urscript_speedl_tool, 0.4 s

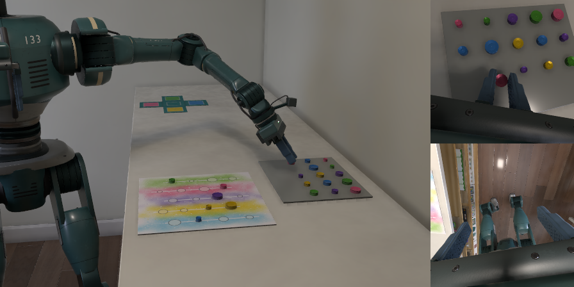R -446 229 880, 0 100 0, -90 0 -44, 110. L 213 465 1225, 56 82 -14, -24 0 -97, 20. Base. Camera 510, 0 33 95, 100 0 0

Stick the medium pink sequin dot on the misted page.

speedl(in_tool([0.000, 0.000, 0.000, 0.00, 0.00, 0.00]), a=5) # right
rq_move(0) # right
speedl(in_tool([-0.120, 0.114, -0.101, 0.14, 0.01, -0.19]), a=5) # left
rq_move(220) # left
set_base([0.000, 0.000, 0.000])
